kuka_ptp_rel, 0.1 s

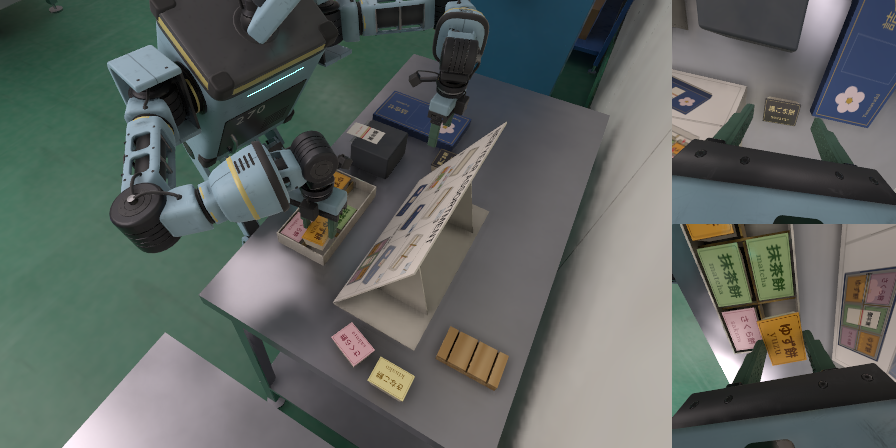R joints 121 36 -80 107 -88 99 141, 488 -147 938, 2 0 -100, 94 34 2, 51. L joints 129 52 -86 108 98 -99 -109, 488 261 965, 0 1 -100, -25 97 1, 80. Torso joints 356. Base. Camera 915 -496 1677, -44 41 -80, 68 73 0

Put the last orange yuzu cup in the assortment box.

R: PTP_REL {A1 -0.11, A2 0.06, A3 0.06, A4 0.17, A5 0.05, A6 -0.11, A7 0.33}
R: GRIP(45.3)
